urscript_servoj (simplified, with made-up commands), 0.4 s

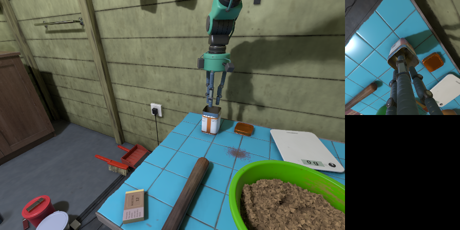R joints -15 69 24 41 3 49 -59, 907 254 147, -6 3 -100, 95 -31 -7, 31. Torso joints 156. Camera 238 291 451, 86 18 -48, 18 -98 -5
servoj([-0.2688, 1.2078, 0.4124, 0.7180, 0.0537, 0.8559, -1.0274])
rq_move(193)
set_torso([0.156])

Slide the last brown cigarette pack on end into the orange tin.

servoj([-0.3216, 1.1091, 0.4652, 0.8217, 0.0848, 0.8583, -1.0932])
rq_move(113)
